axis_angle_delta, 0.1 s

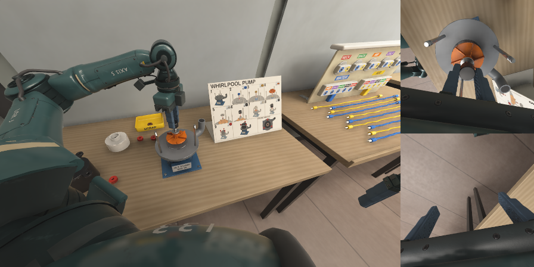R 383 -279 205, 0 0 -100, 0 100 0, 110. L 395 306 225, 0 0 -100, 98 22 0, 27. Base. Head 29 41. Camera 103 40 507, 66 36 -66, 48 -88 0

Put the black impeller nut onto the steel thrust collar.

left position: 0.0 0.0 -1.1; rotation: 0.48 -0.88 0.00 0.5; gripper: 1.4
base: 0.0 0.0 0.0
